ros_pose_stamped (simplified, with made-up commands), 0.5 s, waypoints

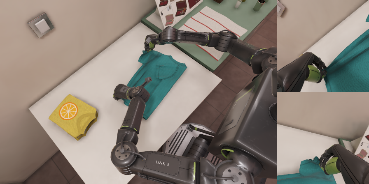R 613 -228 94, 11 24 -97, 86 -50 -3, 0, tips 16 44 122, 21 57 125, 4 55 124, -13 52 122, -28 54 109. L 579 80 44, 15 7 -99, -99 1 -15, 0, tips 16 -43 122, 21 -57 125, 4 -56 125, -12 -52 122, -28 -53 109. Base. Camera 249 331 942, 27 -32 -91, -82 -57 -4
right_pose: {position: {x: 0.6129, y: -0.2278, z: 0.0944}, orientation: {x: -0.861, y: -0.492, z: -0.106, w: 0.077}}
right_gripper: {position: 0.0000}
right_thumb: {thumb_x: 0.0158, thumb_y: 0.0438, thumb_z: 0.1219}
right_index: {index_x: 0.0208, index_y: 0.0573, index_z: 0.1251}
right_middle: {middle_x: 0.0043, middle_y: 0.0549, middle_z: 0.1242}
right_ring: {ring_x: -0.0126, ring_y: 0.0523, ring_z: 0.1216}
right_little: {little_x: -0.0278, little_y: 0.0544, little_z: 0.1093}
left_pose: {position: {x: 0.5790, y: 0.0803, z: 0.0439}, orientation: {x: -0.704, y: 0.706, z: -0.027, w: 0.077}}
left_gripper: {position: 0.0000}
left_thumb: {thumb_x: 0.0155, thumb_y: -0.0427, thumb_z: 0.1224}
left_index: {index_x: 0.0212, index_y: -0.0573, index_z: 0.1255}
left_middle: {middle_x: 0.0041, middle_y: -0.0559, middle_z: 0.1248}
left_ring: {ring_x: -0.0123, ring_y: -0.0517, ring_z: 0.1217}
left_little: {little_x: -0.0280, little_y: -0.0531, little_z: 0.1092}
base: {forward: 0.0000, left: 0.0000, turn_left: 0.000}

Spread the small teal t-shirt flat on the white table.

right_pose: {position: {x: 0.5848, y: -0.2268, z: 0.1049}, orientation: {x: -0.814, y: -0.555, z: -0.149, w: 0.083}}
right_thumb: {thumb_x: 0.0168, thumb_y: 0.0529, thumb_z: 0.1182}
right_index: {index_x: 0.0208, index_y: 0.0499, index_z: 0.1227}
right_middle: {middle_x: 0.0045, middle_y: 0.0525, middle_z: 0.1233}
right_ring: {ring_x: -0.0126, ring_y: 0.0531, ring_z: 0.1216}
right_little: {little_x: -0.0277, little_y: 0.0543, little_z: 0.1093}
left_pose: {position: {x: 0.5694, y: 0.0795, z: 0.0485}, orientation: {x: -0.708, y: 0.697, z: -0.041, w: 0.105}}
left_thumb: {thumb_x: 0.0167, thumb_y: -0.0545, thumb_z: 0.1175}
left_index: {index_x: 0.0206, index_y: -0.0481, index_z: 0.1223}
left_middle: {middle_x: 0.0046, middle_y: -0.0524, middle_z: 0.1235}
left_ring: {ring_x: -0.0123, ring_y: -0.0525, ring_z: 0.1217}
left_little: {little_x: -0.0279, little_y: -0.0531, little_z: 0.1092}
base: {forward: -0.0001, left: 0.0000, turn_left: 0.000}
